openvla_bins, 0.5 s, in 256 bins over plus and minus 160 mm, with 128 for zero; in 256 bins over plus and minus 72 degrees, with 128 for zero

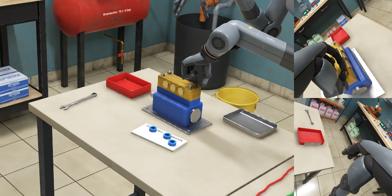R 179 -335 1960, -5 90 43, -100 -6 0, 96, tips 17 -13 122, 29 106 123, 6 107 125, -18 107 121. L 161 -43 1621, -5 90 43, 68 34 -65, 0, tips 16 -34 107, 25 -57 109, 6 -44 71, -13 -40 63. Base. Camera 787, 5 -90 -43

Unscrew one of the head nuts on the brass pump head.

128 128 128 128 128 128 255 128 128 128 128 128 128 128 128 128 128 128 128 130 128 126 133 42 87 0 125 139 134 129 117 135 128 128 128 128 128 128 128 128 128
